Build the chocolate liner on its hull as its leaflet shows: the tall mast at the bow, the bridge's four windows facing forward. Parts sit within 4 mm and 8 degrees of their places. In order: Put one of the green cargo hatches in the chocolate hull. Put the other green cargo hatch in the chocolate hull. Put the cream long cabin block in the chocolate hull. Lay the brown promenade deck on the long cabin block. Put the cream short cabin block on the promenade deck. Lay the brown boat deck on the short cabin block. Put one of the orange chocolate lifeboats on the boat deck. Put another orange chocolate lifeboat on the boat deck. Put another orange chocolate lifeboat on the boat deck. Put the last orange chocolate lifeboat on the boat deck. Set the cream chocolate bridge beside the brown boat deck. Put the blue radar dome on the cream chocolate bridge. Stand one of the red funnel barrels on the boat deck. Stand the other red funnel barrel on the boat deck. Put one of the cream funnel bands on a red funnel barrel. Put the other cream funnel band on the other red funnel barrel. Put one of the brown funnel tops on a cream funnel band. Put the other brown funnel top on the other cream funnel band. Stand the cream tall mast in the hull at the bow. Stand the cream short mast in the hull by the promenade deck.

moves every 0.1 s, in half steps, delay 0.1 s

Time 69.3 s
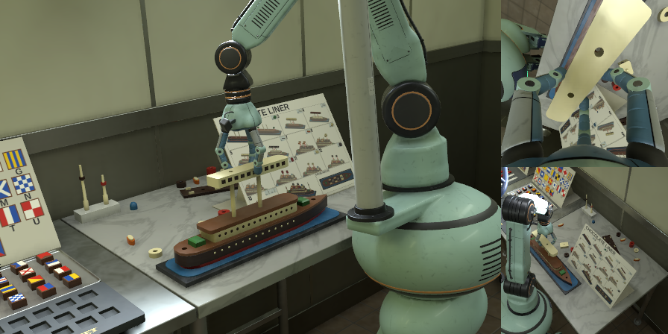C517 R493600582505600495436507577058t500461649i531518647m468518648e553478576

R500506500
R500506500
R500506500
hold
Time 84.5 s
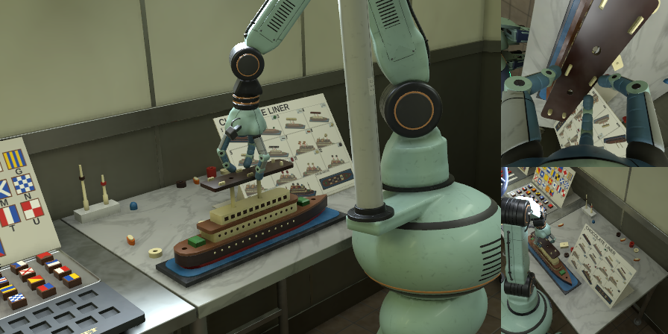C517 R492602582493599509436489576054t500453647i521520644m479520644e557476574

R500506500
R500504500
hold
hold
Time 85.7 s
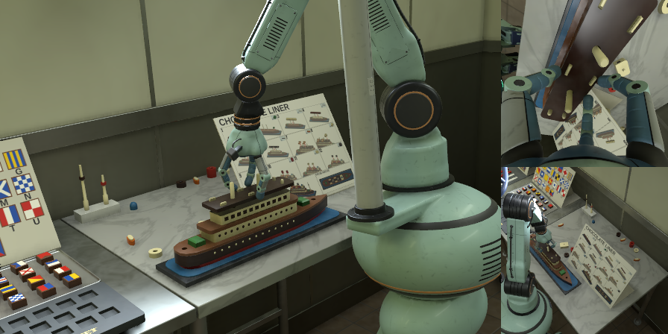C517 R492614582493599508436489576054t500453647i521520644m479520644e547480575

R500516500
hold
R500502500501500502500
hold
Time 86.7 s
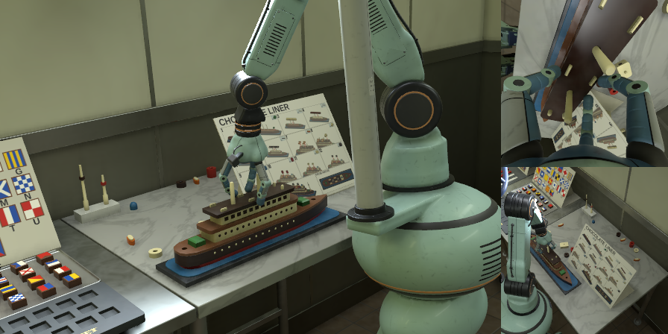C517 R492616582492599509436488576054t500452646i521520644m479520644e545481575

Rt500490500i517507501m483507501
Rt500485500i522507502m478508502
Rt500492500i520505502m480506502
Rt500501500i513502501m488502501
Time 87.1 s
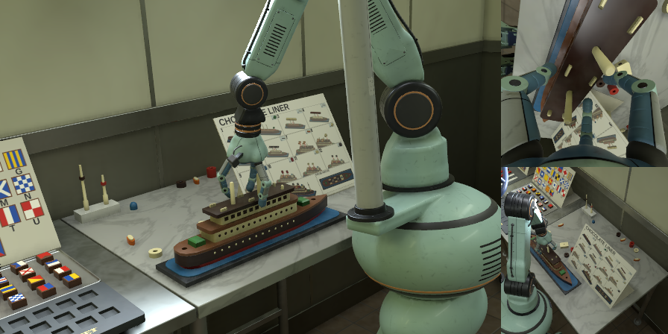C517 R492617582492599509436488576078t500443647i533525645m467525645e545481575

Rt500507500m494500501
Rt500506500
Rm498500500
hold
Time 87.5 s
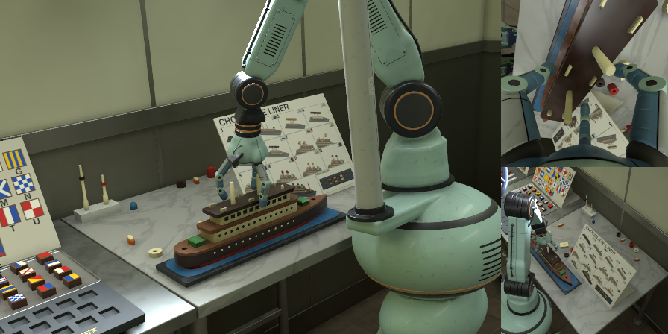C517 R492617582492599509436488576092t500444647i546527646m454527647e545481575

R500494500
R500488500
R500478500
R500468500i501500501
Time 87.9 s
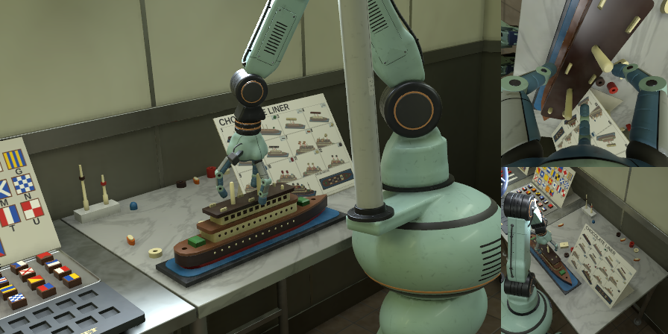C517 R492615582492599509436488576092t500445647i546527646m453527647e546481575

R502464500
R500470500
R500482500
R500492500
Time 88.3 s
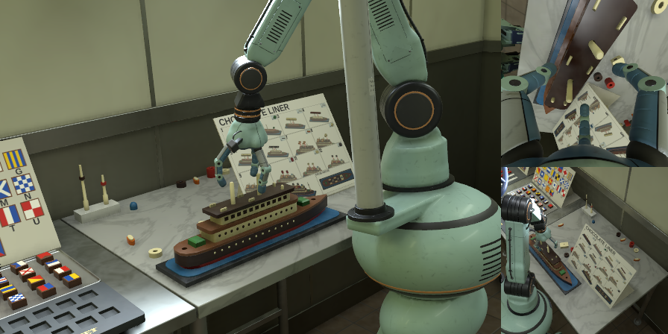C517 R492608582492599509436488576093t500445647i547527647m453527647e552478574

hold
hold
hold
R486500505500498498500t500512500i491494500m510494500
R471500512500492498500
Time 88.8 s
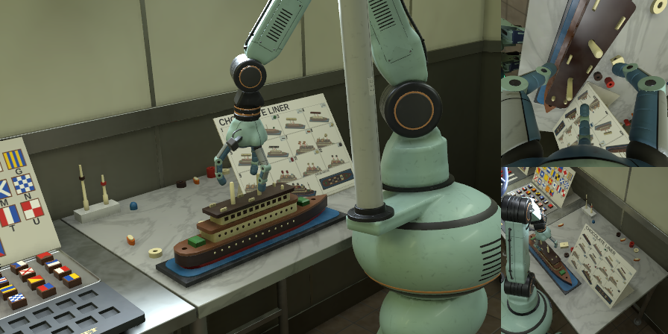C517 R491607582493599509436488576089t500447647i546527647m454527647e552478574

R447502526500482498500t500512500i490494500m510494500
R426504542500474498500t500512500i489494500m510494500
R416508552501466496500t500512500i489494500m510494500
R411508555501458496500t500512500i489494500m510494500
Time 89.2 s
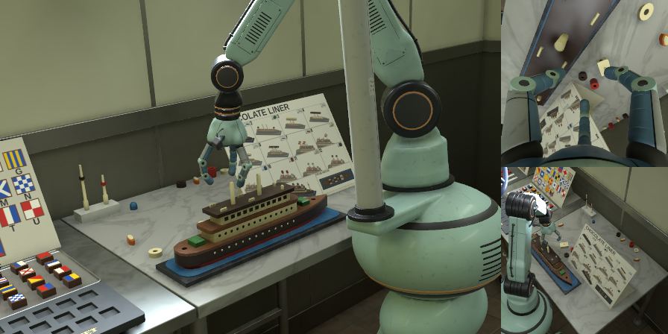C517 R479608589493599508425490565063t500462647i535520647m466520647e545481576

R406510552501452496500t500506500i495497500m509495500
R404514543501450494500t500505500i495497500m504497500
R401518528499448494500t500502499i497498499m501499499
R399520511499446496500t500506498i492495497m505497498
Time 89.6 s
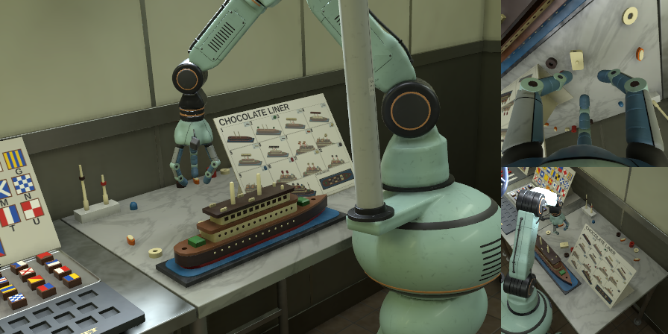C517 R455611600496600505404495529042t500472647i526515647m475515647e525495583

R402524497499446498500t500501500i498499499m501500500
R403528485499448498500t500505499i493496498m507496498
R405534478499448498500t500509497i489494495m512493495
R407542474498450500500t500498501i502501501m499500501
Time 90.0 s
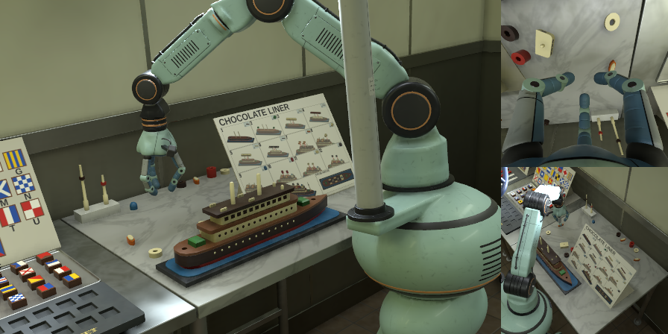C517 R434617597499600502401499489028t500477645i519511644m481511644e509511583

R413554477498454500500
R426562484500460500500
R447564491500470502500
R466560494500478502500
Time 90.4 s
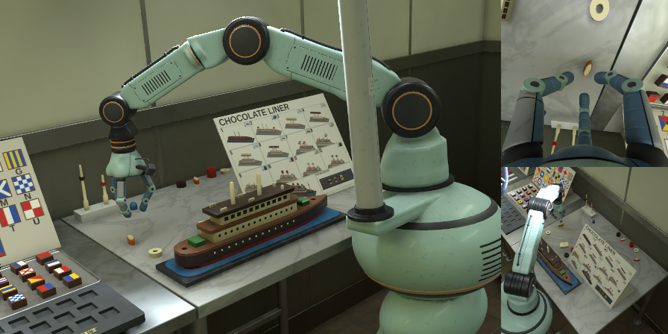C517 R418630594500600501409500459038t500473647i523513646m477513647e497532581

R484546498500488502500
R494530501500494502500
hold
R500504500
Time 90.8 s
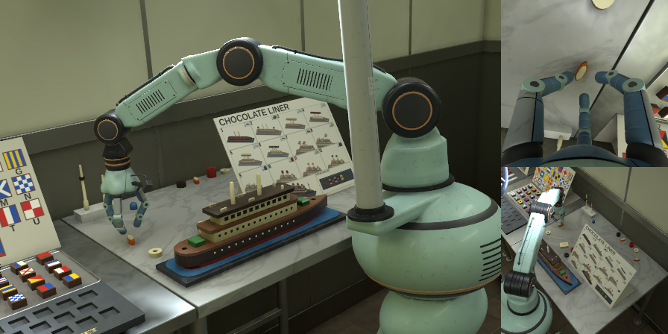C517 R415637594499600500411499454039t500472647i524513646m476513647e495539581

hold
hold
hold
R504506501502502500500
R506514499502504499500
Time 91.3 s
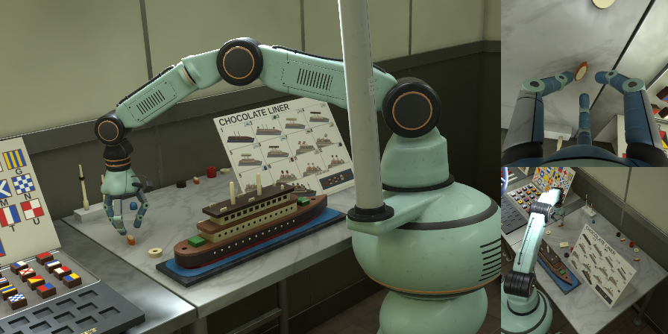C517 R415638593499600500411499454039t500472647i524513646m476513647e495539581

R504524499
R502534500
R500534500
R500526500
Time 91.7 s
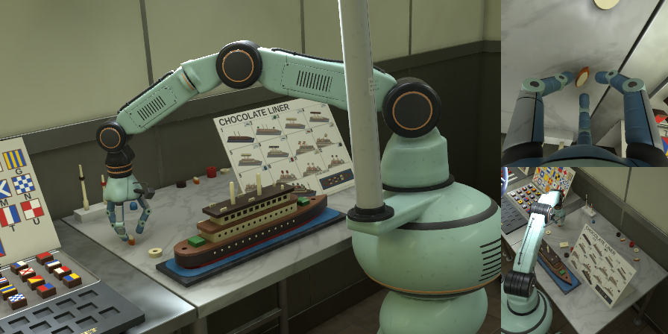C517 R417644594500600501411500455039t500472647i524513646m476513647e494542581

R500516500
R500510500
hold
hold
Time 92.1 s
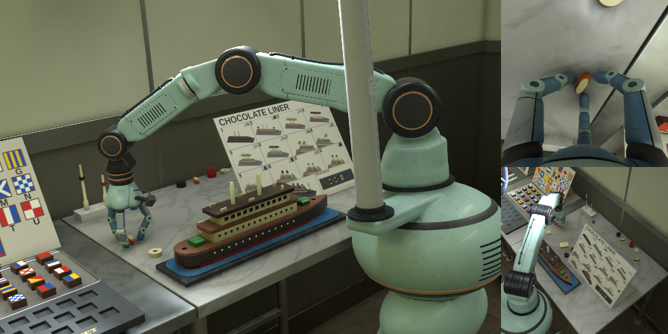C517 R416646593500600501411500455039t500472647i524513646m476513647e494544581

Rt500506500i496498500m505498500
hold
hold
Rt500506499i496498500m505497500
Rt500506499i496498500m504497500
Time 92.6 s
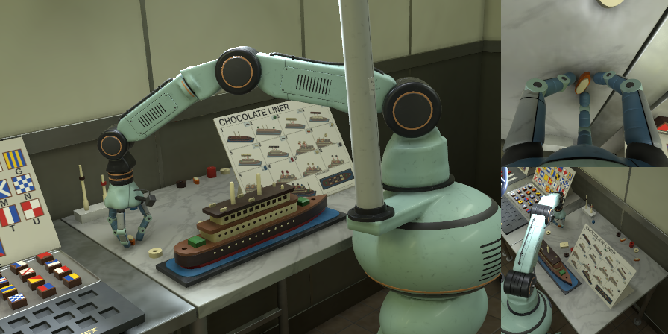C517 R417646594500600502411501455030t500476647i520512646m481511647e494544581

Rt500506500m504497500
Rt500505500i496498500m505497500
Rt500505500i496498500
Rt500501499i500499500m502499499
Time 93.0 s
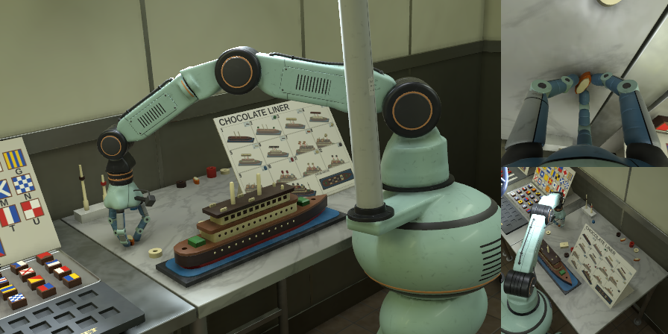C517 R416646594499600502411500455021t500482647i516510647m484509648e494544581

Rt500505498i495497498m506496497
Rt500509496i490494495m511493494
Rt500512495i487492493m514492492
R500502500
R500498500t500511495i493492495m509491494
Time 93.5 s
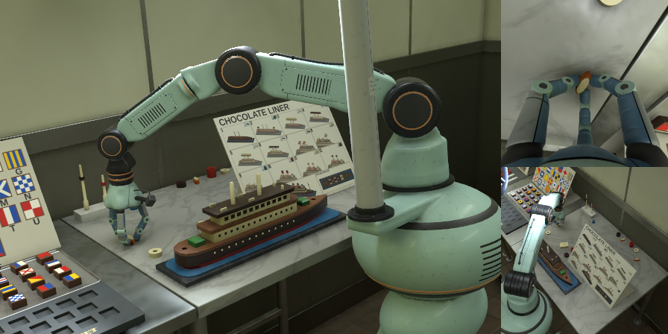C517 R416646594499600502411500455015t500483647i512509645m489509645e494544581

R500488498m506490496
R500474498500496500500i499493498m504489496
R505456497500488500500
R512436495500478500500
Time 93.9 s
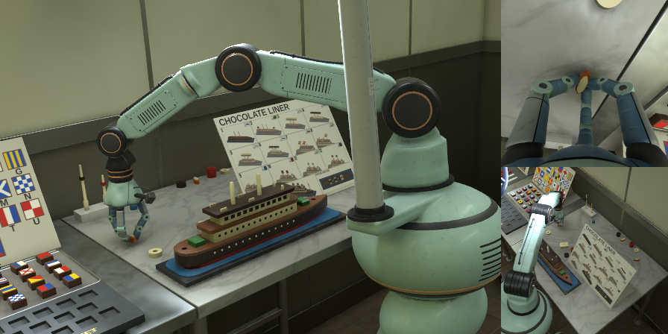C517 R416644593499600502411500454012t500482647i509508643m491509645e494542581

R523422489500466500500t500512494i500492498m503489496
R538418480502456500500
R550422473502448499500
R559434469502444499500t500513494i501493499m502489496
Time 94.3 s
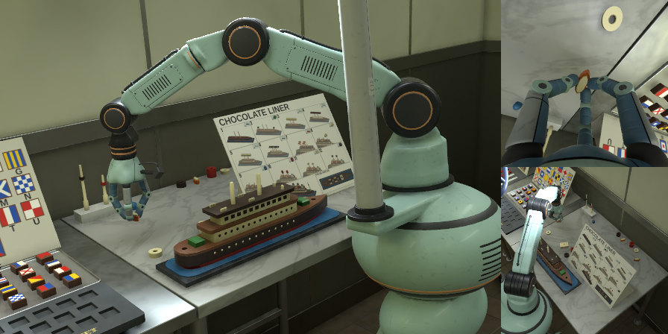C517 R421627591498600502425500434013t500481647i509508644m490508645e500525580

R566444466502440499500
R568456465504438499500
R570462463504438499500t500514493i502493499m502489497
R575468460505438497500
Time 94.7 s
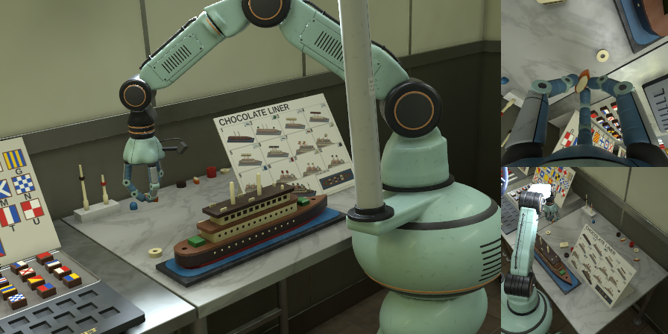C517 R435615584497600504462502408013t500481647i510507644m490507645e512507576

R575476460505440497500
R576482458503438497500
R580486459505438497500
R582490458505442497500
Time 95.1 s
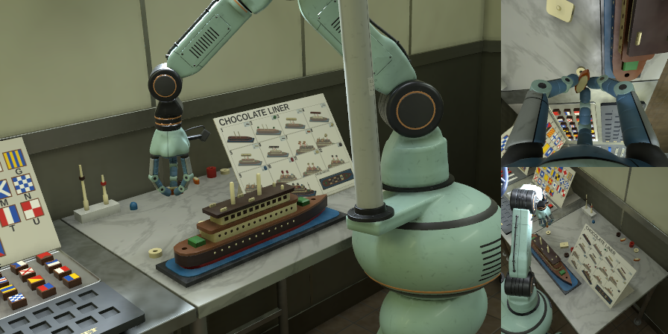C517 R452609574495600505509506401013t500481647i510507644m489507645e524493572

R584494456503446497500
R582500458503450497500t500513494i503494500m500491498
R573506462503460497500t500514493i502493499m502490496
R561512467503470497500t500513494i503494500m501491497
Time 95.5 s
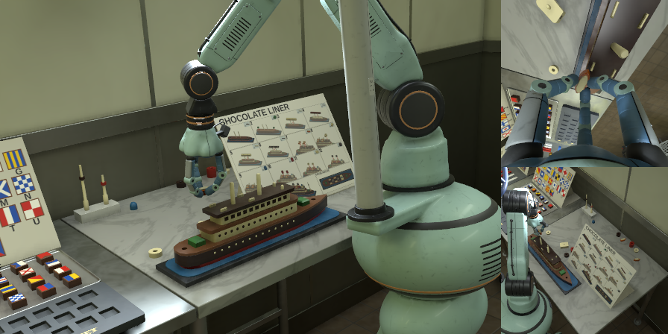C517 R470608565494600507549509413013t500481647i510507644m489507645e536485569

R542516477500480498500t500511495i503496500m499493498
R526518488500488498500
R512512495500494498500
Rt500512495i502495500
